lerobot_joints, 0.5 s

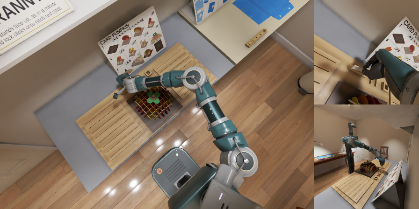R joints 88 23 -118 70 58 -42 71, 706 -76 107, 1 0 -100, 100 0 1, 0, tips 15 37 125, 17 50 125, 7 44 70, -9 40 62, -21 39 56. Torso joints 765. Base. Camera 274 37 1082, 20 -19 -96, -65 -76 1
{"j1.pos": 88.2, "j2.pos": 22.5, "j3.pos": -117.7, "j4.pos": 69.7, "j5.pos": 58.1, "j6.pos": -42.0, "j7.pos": 71.2, "grip.pos": 0, "thumb_x.pos": 14.8, "thumb_y.pos": 37.3, "thumb_z.pos": 124.5, "index_x.pos": 17.5, "index_y.pos": 49.6, "index_z.pos": 125.2, "middle_x.pos": 6.7, "middle_y.pos": 44.0, "middle_z.pos": 69.8, "ring_x.pos": -9.5, "ring_y.pos": 40.0, "ring_z.pos": 61.8, "little_x.pos": -20.7, "little_y.pos": 39.3, "little_z.pos": 56.0, "t1.pos": 765.4, "forward.pos": 0.0, "left.pos": 0.0, "turn_left.pos": 0.0}

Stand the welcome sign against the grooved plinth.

{"j1.pos": 96.2, "j2.pos": 23.8, "j3.pos": -116.2, "j4.pos": 95.2, "j5.pos": 47.2, "j6.pos": -60.1, "j7.pos": 92.1, "grip.pos": 0, "thumb_x.pos": 16.0, "thumb_y.pos": 46.8, "thumb_z.pos": 121.8, "index_x.pos": 18.3, "index_y.pos": 43.4, "index_z.pos": 123.1, "middle_x.pos": 6.7, "middle_y.pos": 44.0, "middle_z.pos": 65.4, "ring_x.pos": -9.9, "ring_y.pos": 40.4, "ring_z.pos": 59.1, "little_x.pos": -20.7, "little_y.pos": 39.8, "little_z.pos": 53.8, "t1.pos": 764.2, "forward.pos": -0.1, "left.pos": -0.1, "turn_left.pos": 0.0}
